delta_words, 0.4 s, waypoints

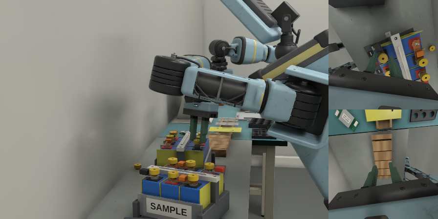R 224 311 1881, 0 100 -1, 100 0 -5, 32. L 103 369 1442, -11 99 -12, -70 1 72, 32. Base. Camera 511, 0 18 98, 100 2 0

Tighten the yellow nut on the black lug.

L up 1 tipaway 5 cw 1 tipright 5 B500500500
